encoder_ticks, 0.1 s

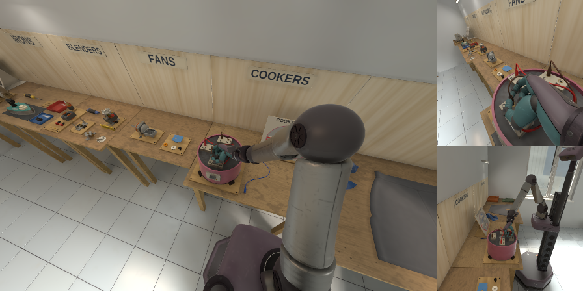R joints -30 36 3 114 -78 -43 92, 352 400 178, -48 51 -71, 70 71 3, 0, tips 23 39 103, 19 58 109, 7 45 63, -10 43 56, -22 42 51. Torso joints 696. Base. Camera 9 190 795, 56 28 -78, 45 -89 0
1703,2457,2080,3349,1158,1557,3096,0,23,39,103,19,58,109,7,45,63,-10,43,56,-22,42,51,696,0,0,2048

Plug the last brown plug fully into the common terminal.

1705,2464,2078,3356,1162,1558,3087,0,22,59,92,24,33,90,7,45,63,-10,44,56,-21,41,52,696,0,0,2048
